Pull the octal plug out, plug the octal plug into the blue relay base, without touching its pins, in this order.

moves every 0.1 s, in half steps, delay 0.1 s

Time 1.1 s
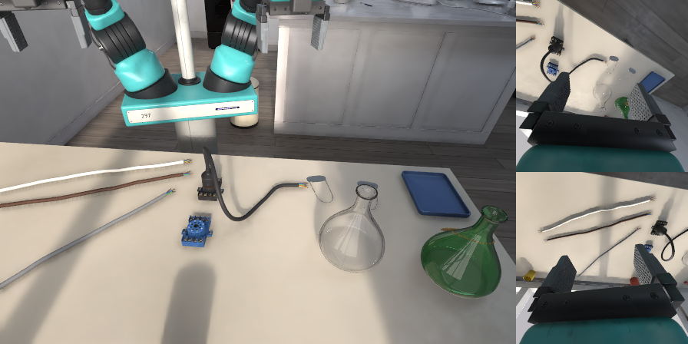C538 R413536385500600499598500522094 L517538394500600500598500522094

hold
L491510500497502499500
L477526498493504499500
L460544494488506497500
L446560492483510497500
L438568491480512496500
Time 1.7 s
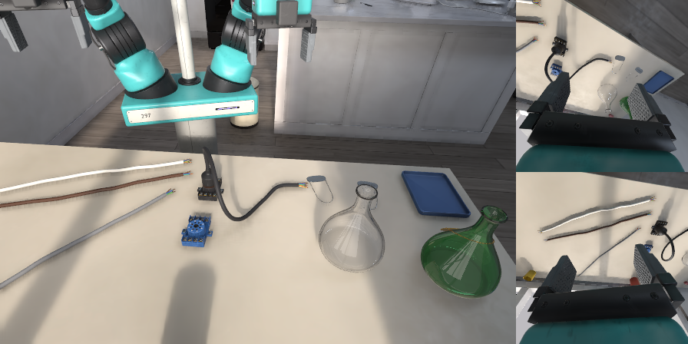C538 R413536385500600499598500522094 L510545393502600493598500518094

L438568489479512497500
L439568489479510499500
L441570488482510500478
L441574488482510500500
L445574486482510500500
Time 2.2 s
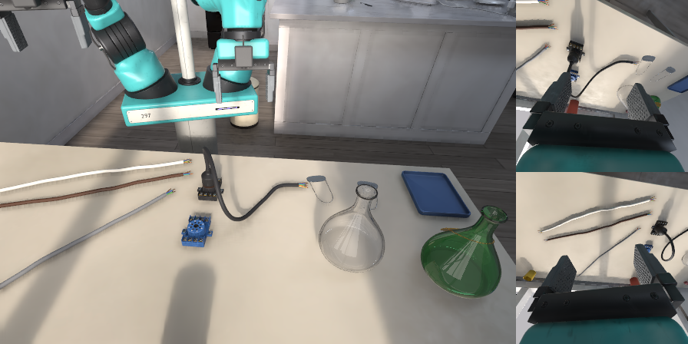C538 R413536385500600499598500522094 L493565390502597475600500508085

L449572484484508499500
L452568483485508501500
L456570481487508501500
L460576477489506501500
L467574476492504502500
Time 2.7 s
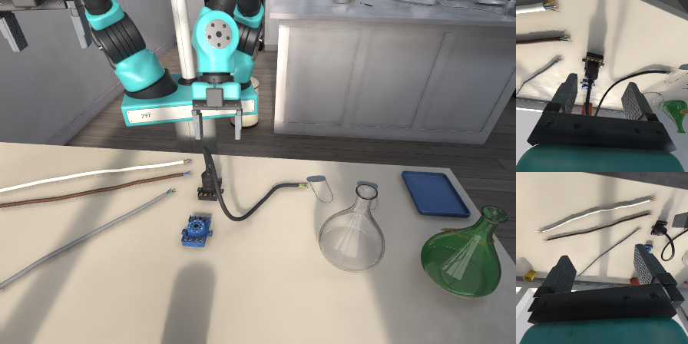C538 R413536385500600499598500522094 L480584385501593462600499501072

L481560478
L492540482
L499518487
L500504496
hold
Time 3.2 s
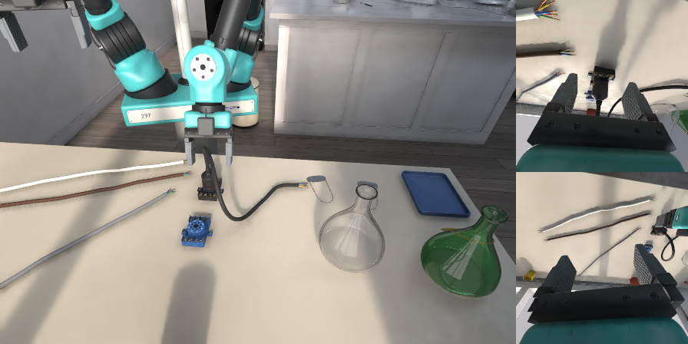C538 R413536385500600499598500522094 L476596380500592460600500499072

hold
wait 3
L502508486500500500490
L502514471500500500480
L501518464
L502516466500500500484
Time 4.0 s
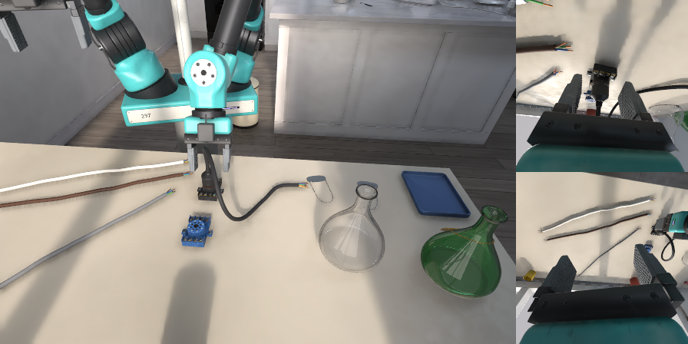C538 R413536385500600499598500522094 L476598376500592460600500499055

L502512475
L499508485
hold
hold
L502500499
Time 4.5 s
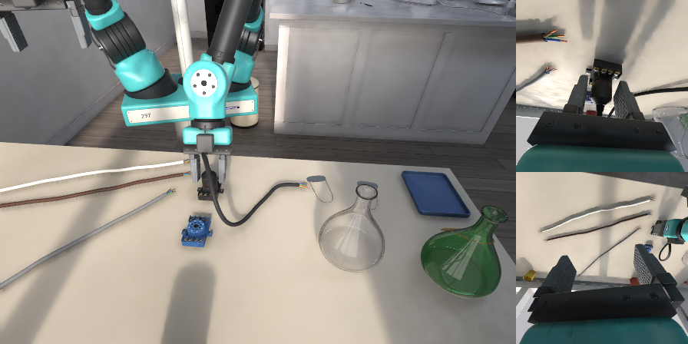C538 R413536385500600499598500522094 L476600372500592460600500499044

L502500499500500500460
L500500500500500500460
L500502500500500500460
L500502500500500500466
hold
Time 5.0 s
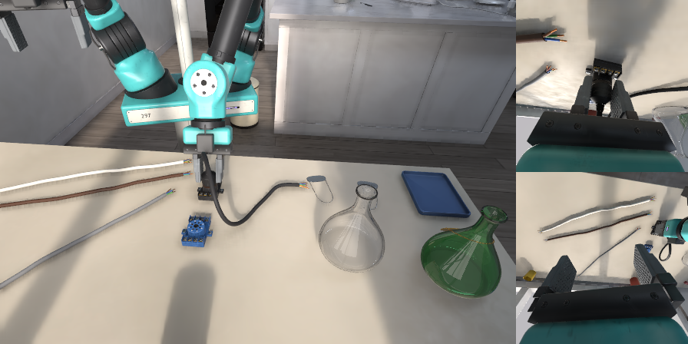C538 R413536385500600499598500522094 L476600372500591459600500499031

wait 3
L500492500500500500500
L500484500
L500476500
L500468500
L498458501
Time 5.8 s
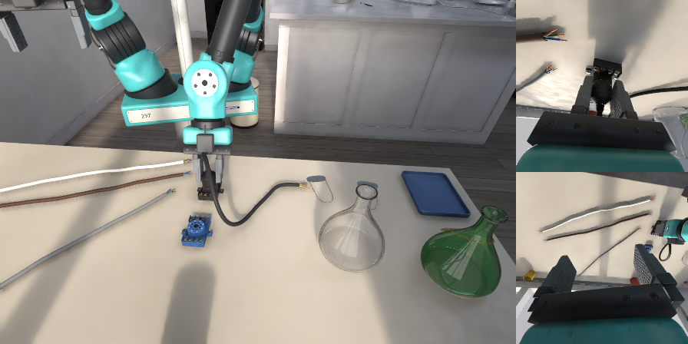C538 R413536385500600499598500522094 L476600371499592461600500499030

L498454501
L501474502
L501484502
hold
L500498500
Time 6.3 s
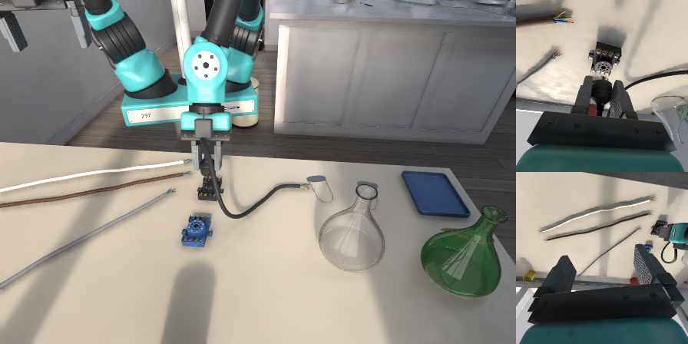C538 R413536385500600499598500522094 L476591372499591459600500499030

hold
hold
hold
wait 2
L499500494500492500500
L499500487500482500500
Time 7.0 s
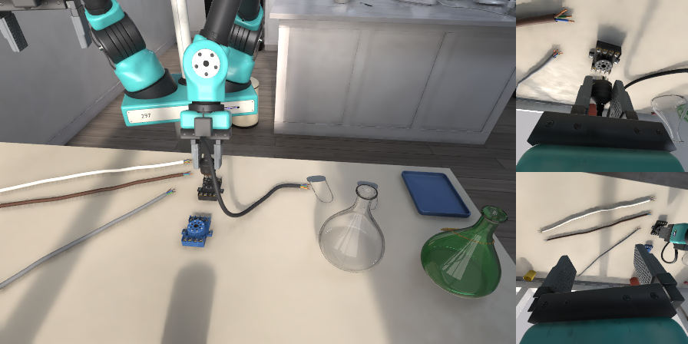C538 R413536385500600499598500522094 L476591372499591459600500499030

L496500482500472500500
L496498478499466498500
L495500476499464498500
L497500475500464500500
L496500473500464500500
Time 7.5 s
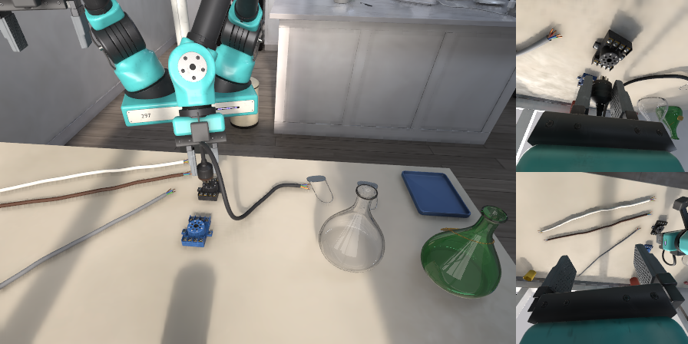C538 R413536385500600499598500522094 L475591367510591461597500525030

L494500474500464500500
L494498474499464498500
L497500475499464498500
L497500475500462500500
L497500475500462500500
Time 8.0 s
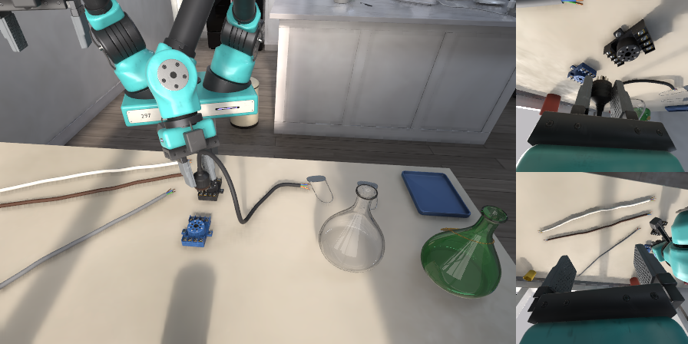C538 R413536385500600499598500522094 L474591359523591467582500557030

L496500473499464498500
L496500473499464498500
L497500475500464500500
L497498475500464500500
L496500473499464498500
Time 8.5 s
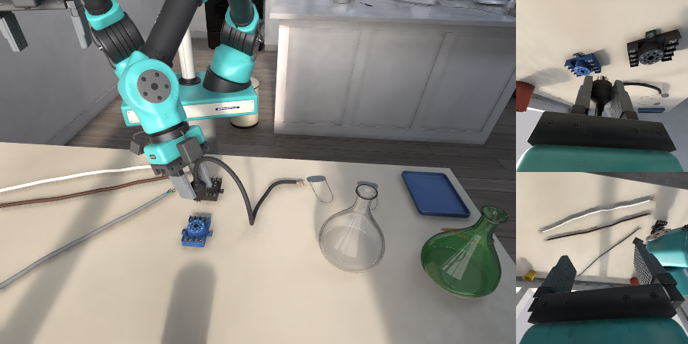C538 R413536385500600499598500522094 L473591352533592477557500582030

L496500473499464498500
L497500475500464500500
L499500474500464500500
L498500472502464499500
L497500475500466500500
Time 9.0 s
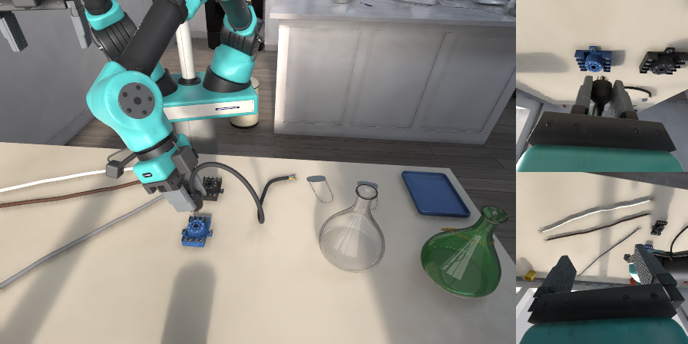C538 R413536385500600499598500522094 L473591345539592490525500597030

L497500479499472498500
L499500485499480498500
L501502493500490500500
hold
L500500500
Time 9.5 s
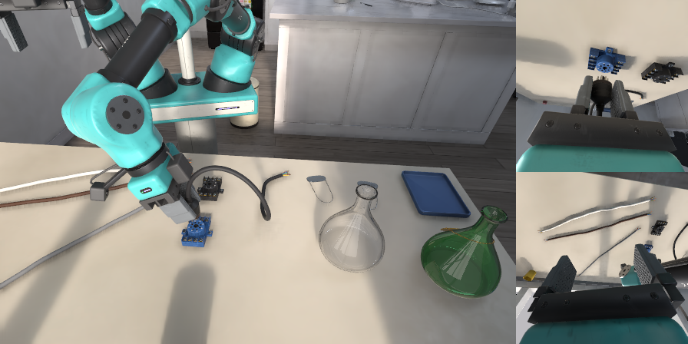C538 R413536385500600499598500522094 L472591340540591499503500600030

hold
hold
hold
hold
L501508502500498500500
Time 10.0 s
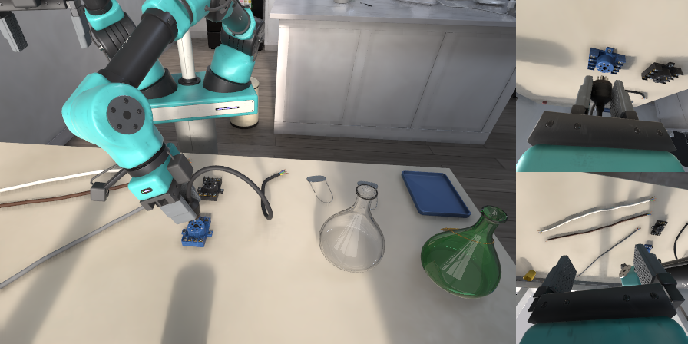C538 R413536385500600499598500522094 L472591340540591499503500600030

L504516503500496500500
L504518505
L504516503499498498500
L501514502
L500514500
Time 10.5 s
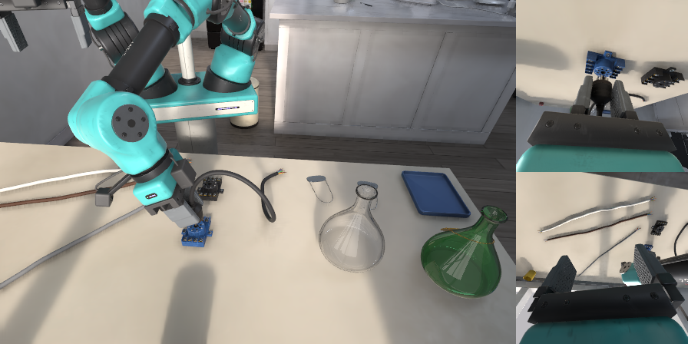C538 R413536385500600499598500522094 L473595341541591499501500600030

L500514500
L500516500
hold
hold
L500506500
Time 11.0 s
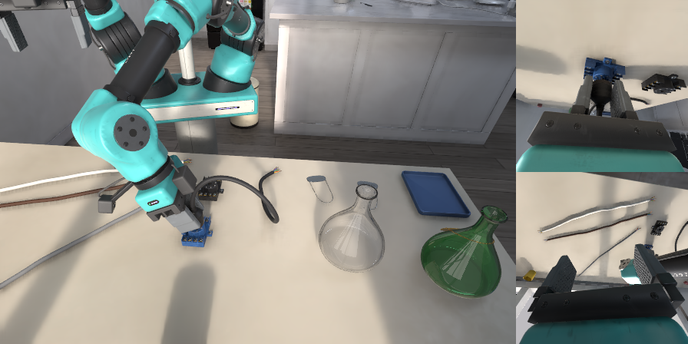C538 R413536385500600499598500522094 L473598341541591499500500600030

hold
hold
L500514500
L500524500
L500530500501500502500
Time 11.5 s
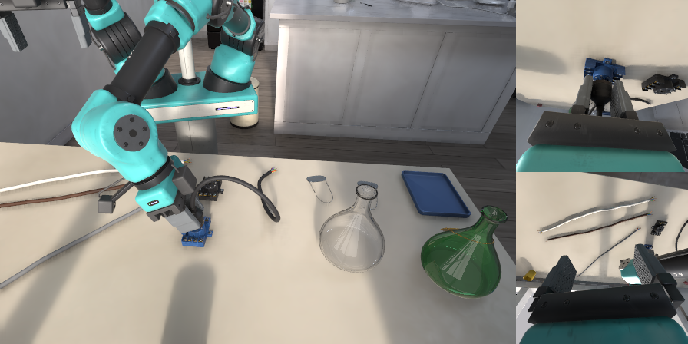C538 R413536385500600499598500522094 L473598341541591499500501600030

L500532500
L500534500
L500536500
L500524500
L500510500
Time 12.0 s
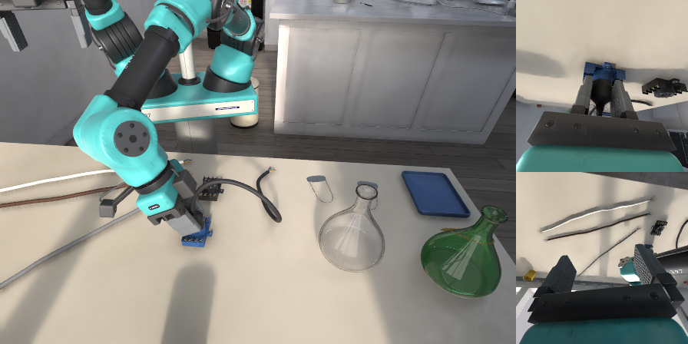C538 R413536385500600499598500522094 L473600341542591500500500600031

L500502500
L498494501
L498492501
hold
hold
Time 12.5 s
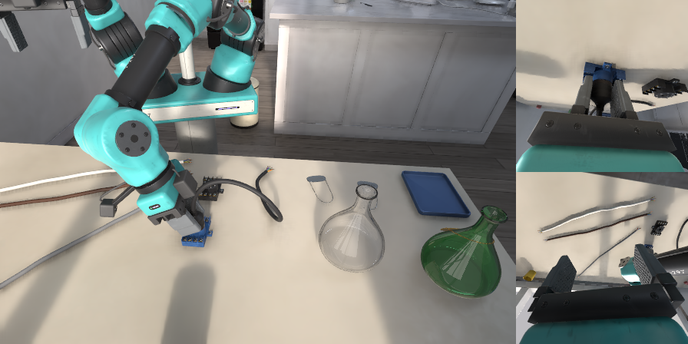C538 R413536385500600499598500522094 L473600341541591500500500600030

L498492501501500502515
hold
hold
hold
hold
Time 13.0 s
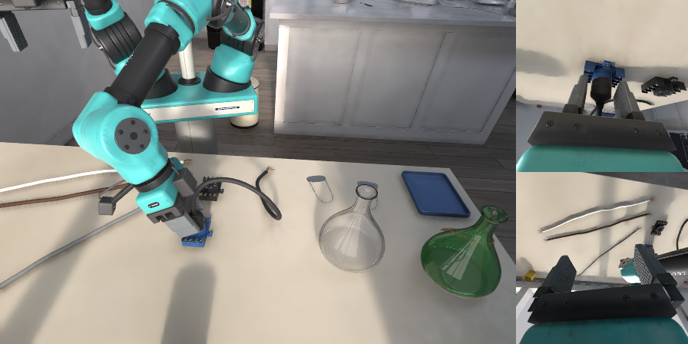C538 R413536385500600499598500522094 L473599341541591500500500600045

hold
L494494501500500500540
L480480500500500500540
L469458499500500500540
L466438498
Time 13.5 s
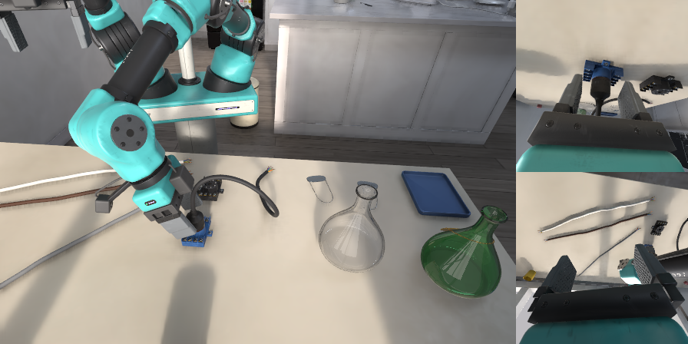C538 R413536385500600499598500522094 L471597341541591500500500600063

L471424498
L476418500
L485426501
L491444500
L496466500
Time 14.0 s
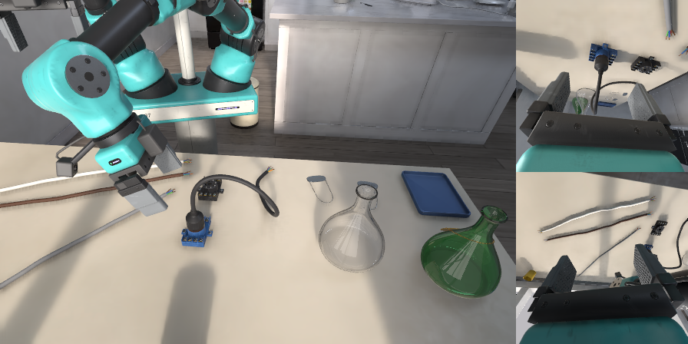C538 R413536385500600499598500522094 L463577341541591500500500600094

L497486499
hold
hold
L500500500
hold
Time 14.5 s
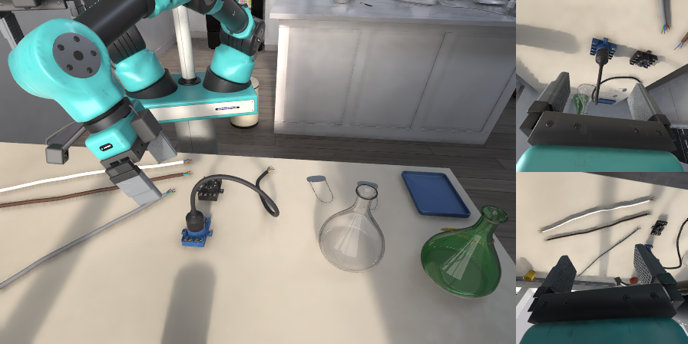C538 R413536385500600499598500522094 L463573341541591500500500600094

hold
hold
hold
hold
hold
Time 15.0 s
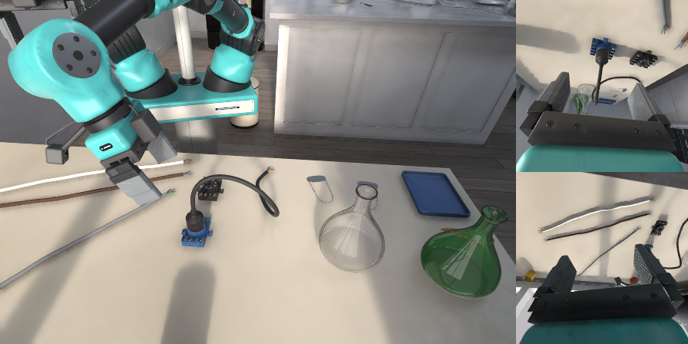C538 R413536385500600499598500522094 L463573341541591500500500600094

done
